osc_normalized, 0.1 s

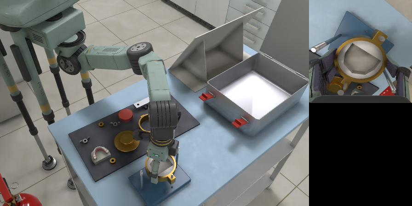R 803 -236 98, 0 1 -100, 19 -98 -1, 94. Base. Camera 1025 -643 862, -36 59 -72, 85 53 1

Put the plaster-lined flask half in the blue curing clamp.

[-0.001, -0.003, -0.076, 0.000, 0.000, 0.000, -0.35, 0.000, 0.000, 0.000]
